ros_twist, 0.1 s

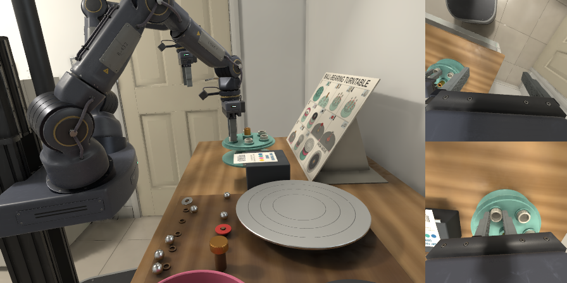R 505 2 94, 0 0 -100, 11 99 0, 24. L 402 264 266, 0 0 -100, 0 100 0, 110. Base. Camera 282 -843 329, 17 95 -28, 98 -20 -8

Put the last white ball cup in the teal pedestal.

right_twist: {linear: {x: -0.002, y: 0.001, z: -0.004}, angular: {x: 0.00, y: 0.00, z: 0.00}}
right_gripper: {position: 0.040}
left_twist: {linear: {x: 0.000, y: 0.000, z: 0.000}, angular: {x: 0.00, y: 0.00, z: 0.00}}
left_gripper: {position: 0.110}
cmd_vel: {linear: {x: 0.000, y: 0.000}, angular: {z: 0.00}}
